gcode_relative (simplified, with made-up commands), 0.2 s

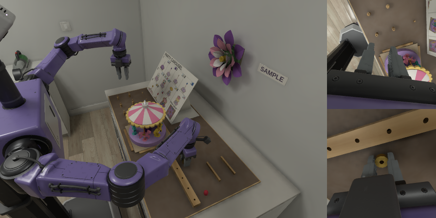R 602 -266 24, 0 0 -100, 15 99 0, 26. L 492 229 253, 0 0 -100, 84 -55 0, 30. Camera 280 -686 755, 35 70 -63, 89 -45 -1

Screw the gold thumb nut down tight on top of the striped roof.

T1 G91 G1 X0.1 Y0.7 Z6.9 A0.0 B0.0 C0.0 S0.0
